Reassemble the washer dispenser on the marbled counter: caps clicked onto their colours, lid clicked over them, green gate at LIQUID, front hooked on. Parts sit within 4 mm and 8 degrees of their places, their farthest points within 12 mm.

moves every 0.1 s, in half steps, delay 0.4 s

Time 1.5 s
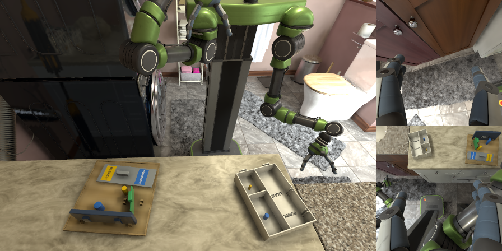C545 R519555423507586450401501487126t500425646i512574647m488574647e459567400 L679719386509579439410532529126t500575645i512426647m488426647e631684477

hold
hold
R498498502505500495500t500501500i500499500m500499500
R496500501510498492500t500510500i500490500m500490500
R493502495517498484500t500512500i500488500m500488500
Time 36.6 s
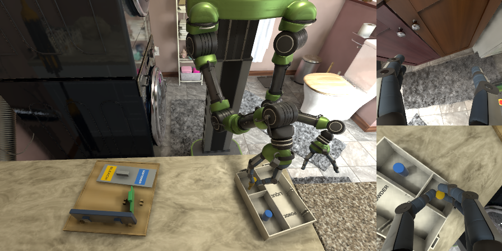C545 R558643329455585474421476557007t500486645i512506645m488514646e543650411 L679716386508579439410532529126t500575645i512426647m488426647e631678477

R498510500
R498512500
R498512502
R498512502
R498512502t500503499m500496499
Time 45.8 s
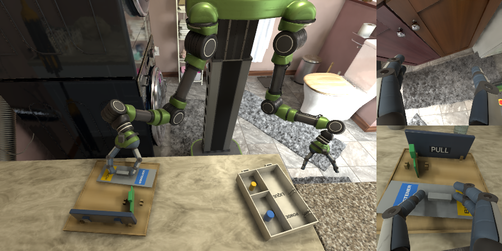C545 R439652342490556418401485501054t500464646i512535647m488535647e480664439 L678716386508579439410532529126t500575645i512426647m488426647e631678477

Rt500500499i500494500
R503500503i500494499m500499499
Rt500499500i500494500
Ri500495500
R500498502i500495500m500499500
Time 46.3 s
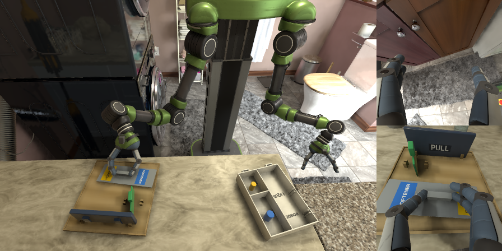C545 R439654342490556418401485501043t500469646i512528647m488531647e480665439 L678716386508579439410532529126t500575645i512426647m488426647e631678477

Ri500495500
Ri500495500
Ri500495500
Ri500495500
Ri500495500
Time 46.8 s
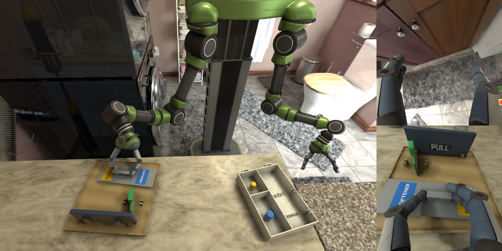C545 R439654342490556418401485501041t500467646i512520647m488531647e480665439 L678716386508579439410532529126t500575645i512426647m488426647e631678477

Ri500495500
Ri500495500
Ri500495500
Ri500495500
Rt500503499i500498499m500498499
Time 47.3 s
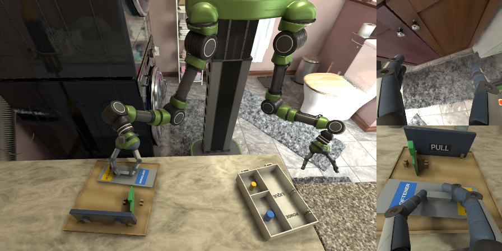C545 R439654342490556418401485501037t500468646i512513647m488531647e480665439 L678716386508579439410532529126t500575645i512426647m488426647e631678477

Rt500508498i500496498m500494499
Rt500513497i500494496m500490498
R502496502t500513497i500493497m500489498
R502486502m500487497
R502472502i500496499m500485497
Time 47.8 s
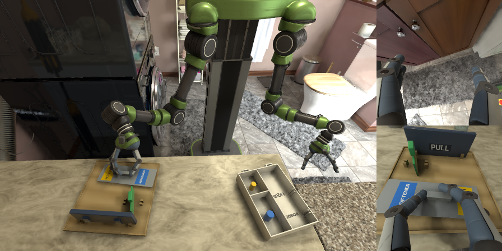C545 R439654342490556418401485501033t500468645i512506646m488531647e480665439 L678716386508579439410532529126t500575645i512426647m488426647e631678477

R502452502
R510438500500502500500m500484497
R542432495500510502500
R581438487500520502500
R612450480500528500500
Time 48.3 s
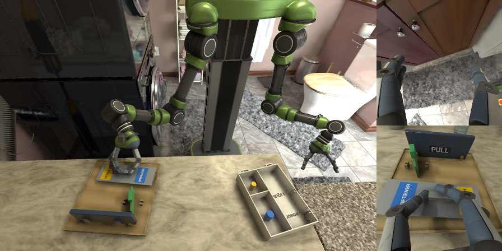C545 R439652342490556418401485501026t500472645i512499643m488532647e480665439 L678716386508579439410532529126t500575645i512426647m488426647e631678477

R628462477500532500500
R632472478498534500500
R634480477498536500500
R632484478498536500500
R632486476498536500500
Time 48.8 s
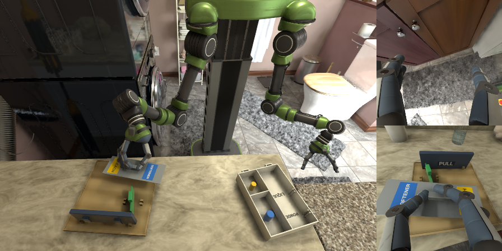C545 R450640340482556419402484511025t500472645i512498643m488532647e483664435 L678716386509579439410532529126t500575645i512426647m488426647e631678477

R632490476500536500500
R632492476500536500500
R632494476500536500500
R632496476498534500500
R632496476498534500500
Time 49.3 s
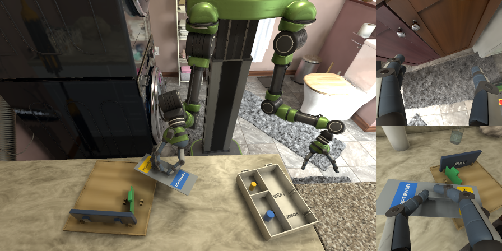C545 R482635334458556428410483540025t500472645i512498643m488532647e502669433 L679716386509579439410532529126t500575645i512426647m488426647e631678477

R632498476500536500500
R631500474500536500500
R631504474500536502500
R630506474500536502500
R630506474500536500500
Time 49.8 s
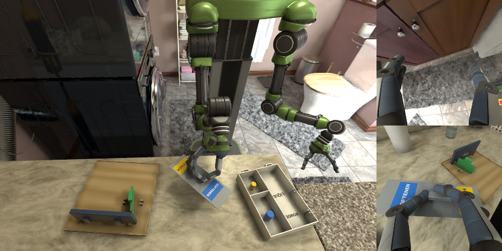C545 R511634329440556442424484563025t500472645i512498643m488532647e520667428 L679716386509579439410532529126t500575645i512426647m488426647e631678477

R628508475500536500500
R626510475498534500500
R610510479498530500500
R588510483500524500500
R561508489500516498500
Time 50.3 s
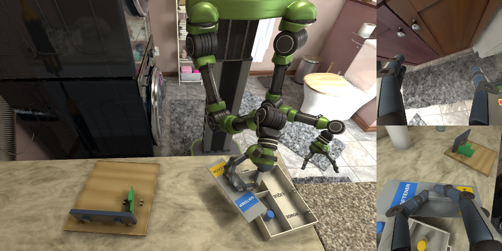C545 R540636323426556462445482582025t500472645i512498643m488532647e540658419 L679716386508579439410532529126t500575645i512426647m488426647e631678477

R538506494500510498500
R516502499
hold
hold
R498498502500500500500
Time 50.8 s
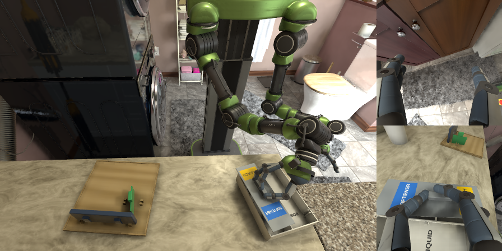C545 R561638319420555478463482591025t500472645i512498643m488532647e556644412 L679716386508579439410532529126t500575645i512426647m488426647e631678477

hold
hold
hold
hold
hold
R494498501m500483496
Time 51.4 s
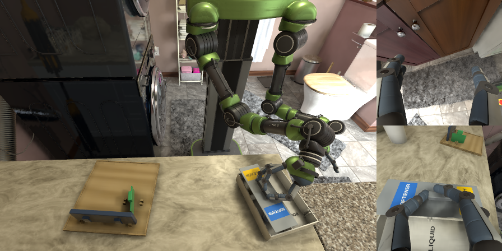C545 R563638319420556479464483592025t500472645i512498643m488532647e557642411 L679716386508579439410532529126t500575645i512426647m488426647e631678477

R494500501
R494500501
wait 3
R498500502500502500500
R498504500
R498508498500504498500
R498510498
R498510498500504498500
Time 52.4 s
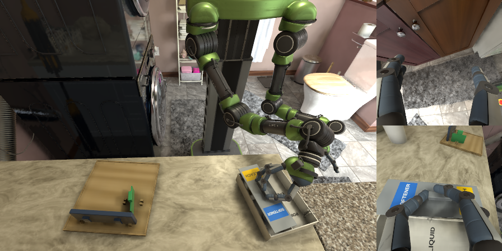C545 R562639319420556479464483592025t500472645i512498643m488532647e557643411 L679716386508579439410532529126t500575645i512426647m488426647e631678477

R498510500
R498510500500502498500
R498510500
R498510502
R497508503
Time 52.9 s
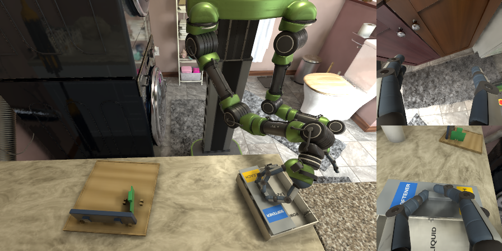C545 R562641318420556481466483592025t500472645i512498643m488532647e557642411 L679716386508579439410532529126t500575645i512426647m488426647e631678477

R497508503
R497508503
R498506502
R498504502
hold
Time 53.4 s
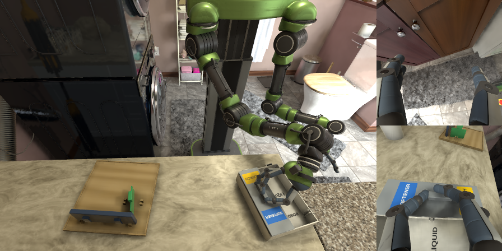C545 R562643318420557481467483593025t500472645i512498643m488532647e557642411 L679716386508579439410532529126t500575645i512426647m488426647e631678477

hold
Rt500509499
hold
R497502503t500517495i500495497m500477493
R496508501t500528489i500487492m500469489
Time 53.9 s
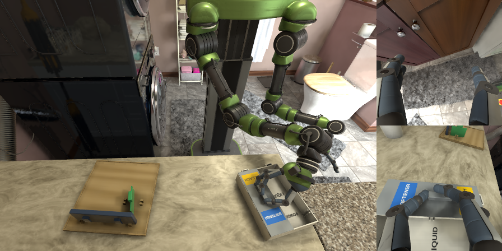C545 R562645318420557481467483593025t500472645i512498643m488532647e556643411 L679716386508579439410532529126t500575645i512426647m488426647e631678477

R496514501t500530488i500487492m500467488
R497520503m500465487
R497526503t500526490i500496499m500463487
R497532503t500525490i500499500
R497536503t500528487m500466490
hold
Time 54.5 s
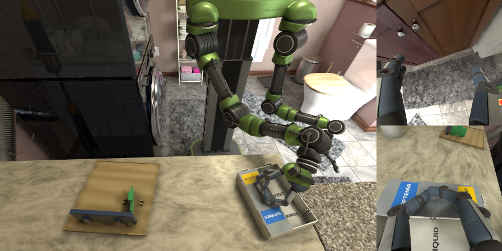C545 R562645318420557481467483593018t500476644i512488637m488534647e556643411 L679716386508579439410532529126t500575645i512426647m488426647e631678477

hold
R495532505
hold
hold
R495520505
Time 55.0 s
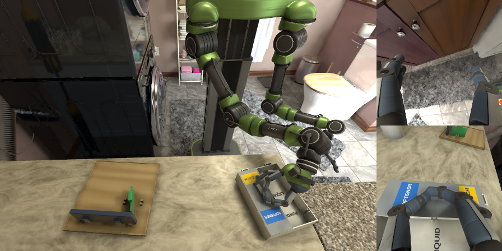C545 R562646318419556481467484593016t500478643i512486636m488536646e556643411 L679716386508579439410532529126t500575645i512426647m488426647e631678477

R495510505t500520492m500473495
R495502505502500498500t500507498i500499500m500490499
R497494507t500499500i500501500m500501500
R497492505t500498500i500502500m500502500
R497490505t500497500i500504501m500502500
R497490505t500497500i500505501m500503500
R497492505t500485501i500527507m500511500
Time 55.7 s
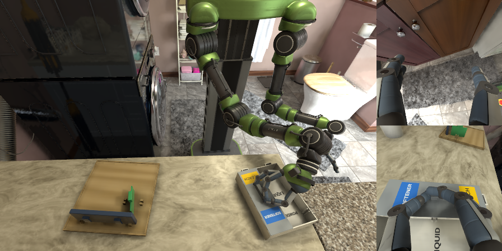C545 R562646318419556482467483593016t500478643i512486636m488537647e557643411 L679716386508579439410532529126t500575645i512426647m488426647e631678477

R498494502t500486502i500534509m500509500
Rt500490502i500537508m500504500
Rt500498501i500527504m500497500
Ri500517502m500495500
Rm500493500
